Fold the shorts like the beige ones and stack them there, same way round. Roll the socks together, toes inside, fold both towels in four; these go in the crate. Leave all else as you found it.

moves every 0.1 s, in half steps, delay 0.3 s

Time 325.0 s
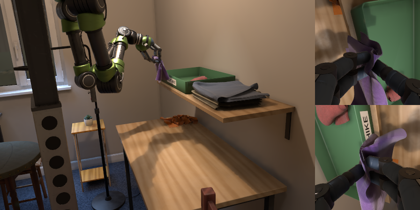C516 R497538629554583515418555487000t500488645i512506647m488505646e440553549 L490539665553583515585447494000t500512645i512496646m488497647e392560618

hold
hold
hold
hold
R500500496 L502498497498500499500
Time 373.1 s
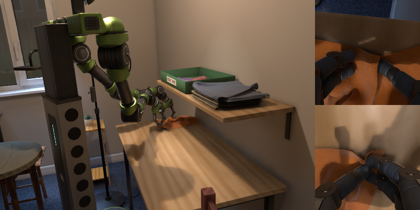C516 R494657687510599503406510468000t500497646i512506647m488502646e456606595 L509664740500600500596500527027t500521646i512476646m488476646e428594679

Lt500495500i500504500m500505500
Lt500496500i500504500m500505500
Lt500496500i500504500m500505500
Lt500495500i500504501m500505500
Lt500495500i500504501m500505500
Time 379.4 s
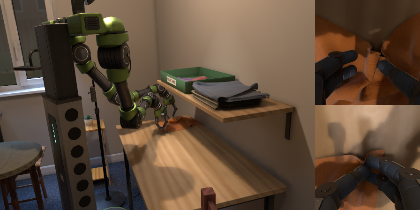C516 R497659673505600501404505472000t500497646i512506647m488502646e456611584 L513654730505600502595495530028t500523646i512478647m488478647e424600671

L452478518500514500500
L453486517500514500500
L457492514502512501500
L460500514501510503500
L463504511501510503500
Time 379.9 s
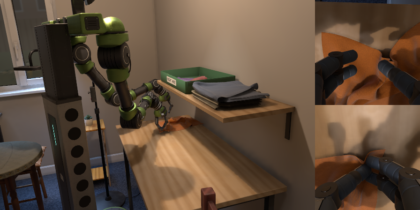C516 R497659673505600501404505472000t500497646i512506647m488502646e456611584 L504648734505600501598495519028t500523646i512478647m488478647e420601673

L464508509499508502500
L468510507499508502500
L469512505499508502500
L472512504
L477510503502506501500
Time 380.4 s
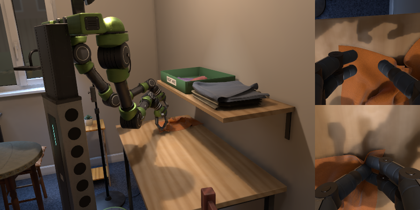C516 R497659673505600501404505472000t500497646i512506647m488502646e456611584 L496649737504600501599496512028t500523646i512478647m488478647e416603673

L486506501
hold
L498498499500500500500
L499498497
hold
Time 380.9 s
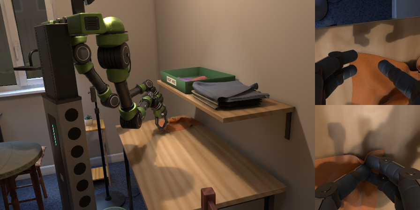C516 R497659673505600501404505472000t500497646i512506647m488502646e456611584 L491652738503600501600497508028t500523646i512478647m488478647e413604673

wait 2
L500504493499498502500
L499512486499496502500
L499522478499492502500
L501526475501490503500
L500530472500490504500
L500532472500490504500
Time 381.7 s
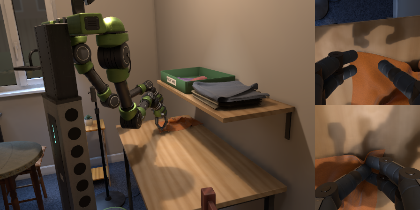C516 R497659673505600501404505472000t500497646i512506647m488502646e456611584 L491653737502600500600498509028t500523646i512478647m488478647e413605673

L502534473499490502500
L501534478500488500500
L500532484
L499528490
hold
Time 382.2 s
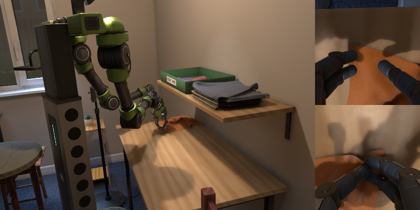C516 R497659673505600501404505472000t500497646i512506647m488502646e456611584 L491660732500600500599500517028t500523646i512478647m488478647e412607669

hold
L499506497
hold
hold
L499506497498500503500
L499506497498500508500
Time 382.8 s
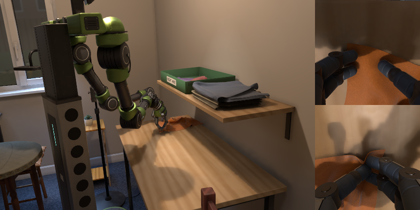C516 R497659673505600501404505472000t500497646i512506647m488502646e456611584 L491664730501600500598499520028t500523645i512478646m488478646e411607667

L499506497497500510500
L499506497497500510500m500499501
L498506496498500508500
Lt500502501m500501500
Lm500501499
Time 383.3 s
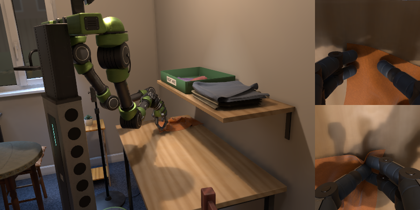C516 R497659673505600501404505472000t500497646i512506647m488502646e456611584 L492664730497600499598503520027t500522645i512478646m488478647e412607668

hold
Lt500503501
hold
Lt500497501i500505500m500504500
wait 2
L495508497t500496500i500505500m500504500
Lt500496500i500505500m500504500
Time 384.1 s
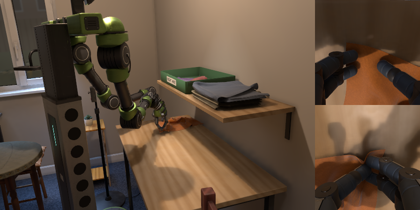C516 R497659673505600501404505472000t500497646i512506647m488502646e456611584 L492664730495600499598505520024t500521645i512480646m488480646e414606669

Lt500496500m500504500
Lt500496500i500505500m500504500
Lt500497501i500505500m500504500
Lt500497501i500505500m500504500
Lt500497501i500505500m500504500
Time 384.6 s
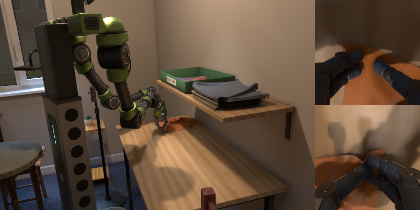C516 R497659673505600501404505472000t500497646i512506647m488502646e456611584 L492664730495600499598505520012t500515645i512486646m488485646e414606669

Lt500497501i500505500m500504500
Lt500496501i500505500m500504500
Lt500496501i500505500m500504501
Lt500496500i500506499m500504500
Lt500496500i500505500m500505500
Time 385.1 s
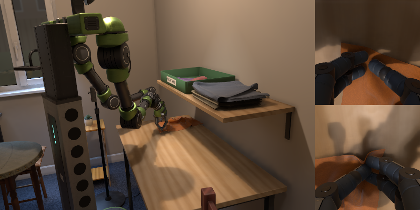C516 R497659673505600501404505472000t500497646i512506647m488502646e456611584 L492664730495600499598505520001t500510645i512493647m488491646e414606669

Lt500495500m500506499
Lt500501500
Lt500495498i500506498m500505498
Lt500490495i500510495m500509496
Lt500485493i500513494m500511495
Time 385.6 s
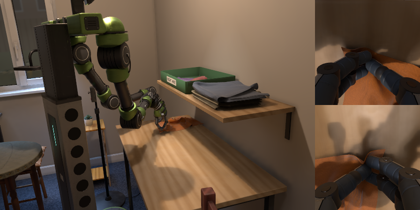C516 R497659673505600501404505472000t500497646i512506647m488502646e456611584 L492664730495600499598505520000t500506646i512497648m488495647e414606669

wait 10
Lt500490495i500508496m500507496
Lt500502499i500496499m500496499
L498504499t500515500i500485499m500484500
Lt500520501i500479500m500483500
Lt500522502i500478501m500479501
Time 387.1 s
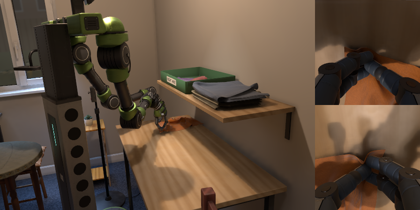C516 R497659673505600501404505472000t500497646i512506647m488502646e456611584 L492664730494600499598506520000t500505645i512499647m488497646e414606669

L498502496t500519502m500488501
Lt500516501i500494500m500495500
Lt500512501i500499500
L499504497501500498500t500506501
L498504499500500496500t500495500i500504499m500504499
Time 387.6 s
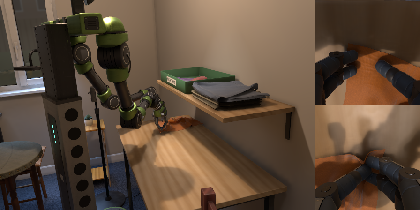C516 R497659673505600501404505472000t500497646i512506647m488502646e456611584 L492664730495600499598505520028t500522644i512477647m488477646e414606669

L497506498501500494500t500488498i500508498m500507498
L497506498501500494500t500486497i500510498m500509498
Lt500489497m500507498
Lt500495499m500504499
L499502497501500498500t500500502i500501501m500501501
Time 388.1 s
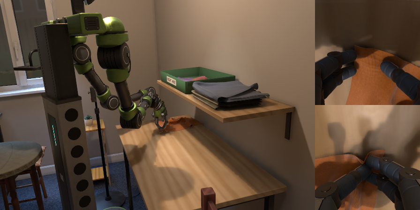C516 R497659673505600501404505472000t500497646i512506647m488502646e456611584 L492664730497600499598503520028t500524644i512479646m488479645e413607668

Lt500502502i500499501m500499501
Lt500503502i500498501
Li500498501m500499501
L497502498t500500501i500500501m500501501
L497500498t500495499i500504500m500505500
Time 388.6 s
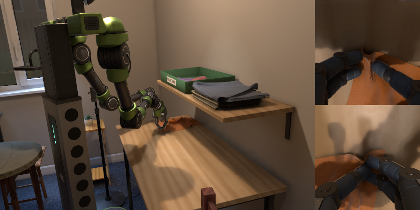C516 R497659673505600501404505472000t500497646i512506647m488502646e456611584 L492664730500600500598500520013t500515643i512485645m488485644e411607667

Lt500492497i500506498m500507498
L499500497t500492497i500507498m500507498
Lt500494498m500506498
Li500504499
Lt500497500i500503500m500503500
Li500503500m500503500
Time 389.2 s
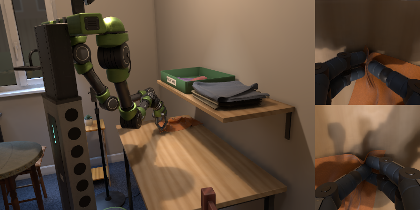C516 R497659673505600501404505472000t500497646i512506647m488502646e456611584 L491665730500600500598500520000t500508641i512490644m488491643e411607667

Lt500497500i500503500
Lt500496499i500504499m500504499
Li500504499m500505499
Lt500495499i500505499
Lt500495498
Lt500494498i500505498m500505498
Li500506498m500506498
hold
hold
Lt500493497
Lm500506498
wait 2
R499498497 L498498499
R495488497502504501500 L498484496501502498500
R490478494503508499500 L494468494500504496500
R484470491501508498500 L489456491501506494500
R482468487 L485450489502506492500
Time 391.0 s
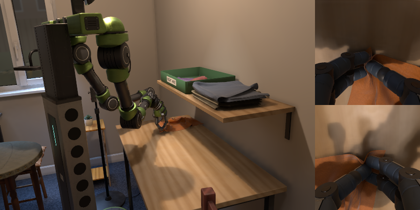C516 R497659673505600501404505472000t500497646i512506647m488502646e456611584 L491664730500600500598500520000t500507643i512494645m488494645e411607667

R477468484501500498500 L479454485502504492500
R472470481502498497500 L473456482501502494500
R467470476500496496500 L463462481501500494500
R464470474500496496500 L452464475
R461468472500496496500 L441468470502498497500
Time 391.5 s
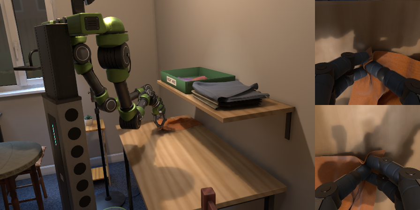C516 R494654672506600502403506476000t500497646i512506647m488502646e455612583 L489656729504600501599496517000t500507643i512494645m488494645e408609665

R460468470500496496500 L436468467502498497500
R460464470499496497500 L432468465500498496500
R460464470499496497500 L432466465500498496500
R460462470500496500500 L435464464
R460462470500496500500 L437462465500496500500
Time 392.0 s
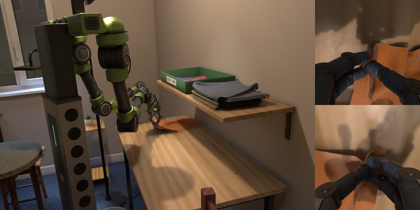C516 R486647667509600503404509473000t500497646i512506647m488502646e452614577 L479649724508600503598492517000t500507643i512494645m488494645e399613658

R461462468499496502500 L438460464
R463462469500496500500 L441460463499494502500
R465464468500496500500 L443460462
R468464467500496500500 L446460462500494500500
R472466468497496501500 L451460460500496500500
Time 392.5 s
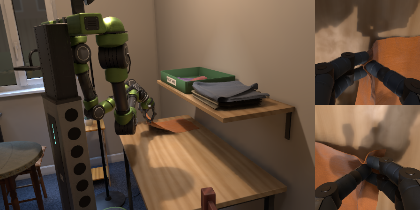C516 R478639660510599503405510470000t500497646i512506647m488502646e449615573 L465641716510599503598490519000t500507643i512494645m488494645e390616649

R477466468497494501500 L457462459500496500500
R482468464 L464464458497496501500
R484470463500494500500 L469466459497494501500
R487472462 L474468457
R489474463500496500500 L478468455500496500500
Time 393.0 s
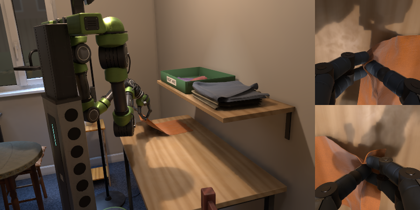C516 R471632654510600502406510467000t500497646i512506647m488502646e448616569 L454633708510599503597489522000t500507643i512494645m488494645e383617642

R492478465 L481470457500496500500
R494480471500496500500 L485474461500496500500
R496486479 L490484473
hold
L499496495
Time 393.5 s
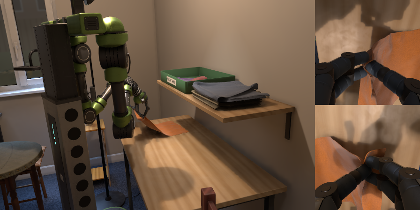C516 R468626646510600503407510464000t500497646i512506647m488502646e448616565 L448626699510599503596490526000t500507643i512494645m488494645e379617637

hold
hold
hold
hold
hold
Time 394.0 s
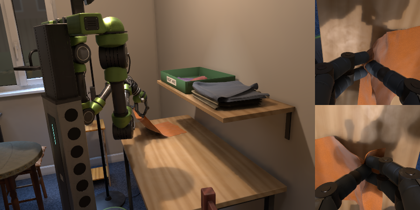C516 R468624644509600503408510463000t500497646i512506647m488502646e448617563 L447624696510599503596490527000t500507643i512494645m488494645e378617635

R499494497 L499494497
R498484499e501486503 L499484497e500486500
R498472499e499474502 L498472499e500474500
R498460499e500458500 L498460499e500458500
R499452497e500452500 L498452499e500452500
R499440497e500448504 L499440497e502448504
R499436497e500446507 L499436497e504448505
